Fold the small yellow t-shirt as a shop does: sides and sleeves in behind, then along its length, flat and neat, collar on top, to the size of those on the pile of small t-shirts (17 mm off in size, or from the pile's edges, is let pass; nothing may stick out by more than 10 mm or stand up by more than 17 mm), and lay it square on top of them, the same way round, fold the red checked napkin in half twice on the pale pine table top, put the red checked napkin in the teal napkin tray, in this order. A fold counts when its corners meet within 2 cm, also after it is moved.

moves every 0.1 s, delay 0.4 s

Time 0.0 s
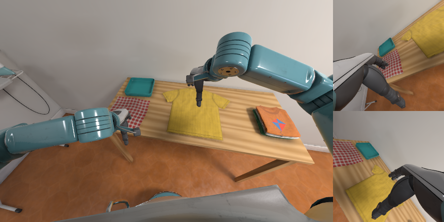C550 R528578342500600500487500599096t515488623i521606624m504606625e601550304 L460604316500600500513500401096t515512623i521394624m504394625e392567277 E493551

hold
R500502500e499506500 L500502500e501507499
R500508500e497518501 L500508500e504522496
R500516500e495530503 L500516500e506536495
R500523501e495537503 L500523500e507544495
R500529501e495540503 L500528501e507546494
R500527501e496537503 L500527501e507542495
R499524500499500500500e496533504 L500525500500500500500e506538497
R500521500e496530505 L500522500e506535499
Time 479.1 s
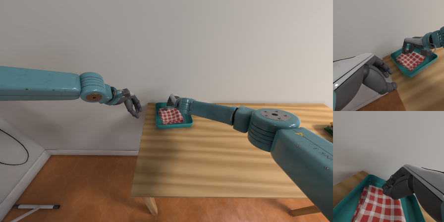C543 R504617389466589529502470595000t514543623i522551626m504550625e569561302 L468592350538592490499490401027t515474624i521432625m504432625e394521288 E500543

R508480491500499499500i499531497 L497498497t500519500i500482500m500482500
R509481490t501486498i498516497m500516498 L497498497t500516500i500484500m500484500
R513485486499500499500 L498498495500501502500i500490500
R516490481498501498500m500505499 L497498494501501503500t500505500
R518492479497501497500i499501499e523487494 L496498493502500503500
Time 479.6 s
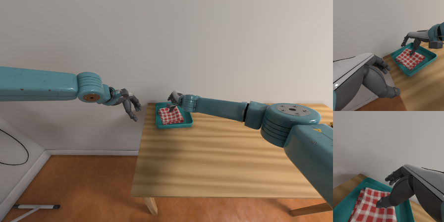C543 R508606384466589530501468595083t514495625i522593628m504593627e578555302 L467591348538592490499489401076t515498625i521407626m504408625e393521287 E500543

R518492478497500497500 L496498493502500503500
R518492478497500497500 L496498492501500503500
R519493478497500497500 L497498492501500503500
R519493478497501497500 L496498493501500503500
R518492478497501497500 L496498493501500503500
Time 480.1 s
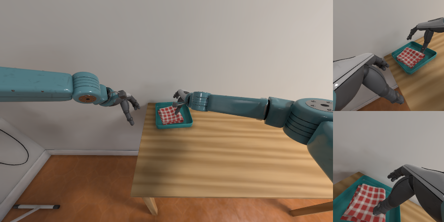C543 R516601375470591528501471596090t515494625i521599626m504599626e590549299 L465590345534594491499491400090t515506624i521400626m504401625e391520285 E500543

R518492479497501497500e519488490 L496498493502500502500
R518492479498500497500e519488489 L496498492502500503500
R518493478498500497500e518490488 L496498493501500503500
R518492478497501497500 L497498493501501503500
R519492479497501497500 L497499492501501503500
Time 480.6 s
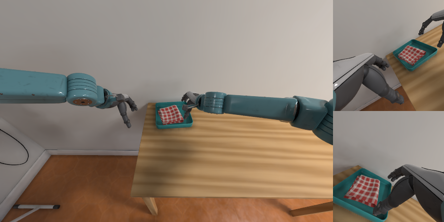C543 R526597363475594524501476597090t515494625i521599626m504599626e601545293 L463589341529596494499494400090t515506624i521400626m504401625e389518283 E500543

R518492479497500497500 L496499492501500503500
R518493478497500497500 L496498493501500503500
R518492478497501498500 L496498493502500503500
R519492479497501497500 L496498493502500503500
R518492479497501497500 L496498492501500503500
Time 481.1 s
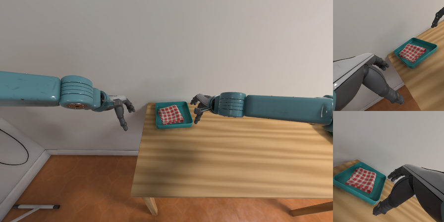C543 R536593351480596520500480598090t515494625i521599626m504599626e611540286 L460588337523597496499496400090t515506624i521400626m504401625e387518281 E500543

R518492478497500497500e515491482 L496498492501500503500
R517493479498500497500e513492483 L497498493501500502500
R511496487 L498499496
L499500499
R500500501499500500500
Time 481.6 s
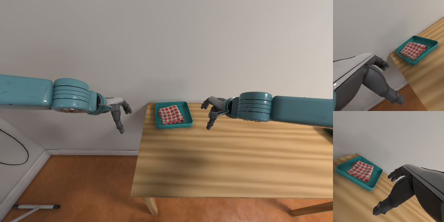C543 R545589340485598516501484599091t515494625i521599626m504599626e619537277 L458587334518598499499499400090t515506624i521400626m504401625e386517279 E500543

hold
hold
hold
R500500500
hold
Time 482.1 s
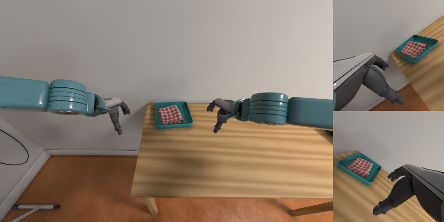C543 R548588337486598514501486599091t515494625i521599626m504599626e621536275 L457586333518598499499499400090t515506624i521400626m504401625e385517278 E500543

hold
hold
hold
hold
hold
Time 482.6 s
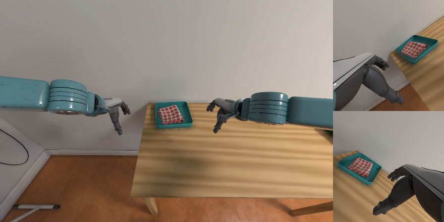C543 R548588337486598514501486599091t515494625i521599626m504599626e621536275 L458586333518598499499499400090t515506624i521400626m504401625e385517278 E500543

hold
hold
hold
hold
hold
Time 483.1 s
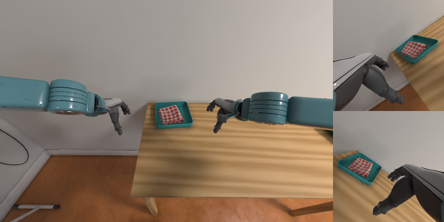C543 R548588337486598514501486599091t515494625i521599626m504599626e621536275 L458587333518598499499499400090t515506624i521400626m504401625e385517278 E500543

done
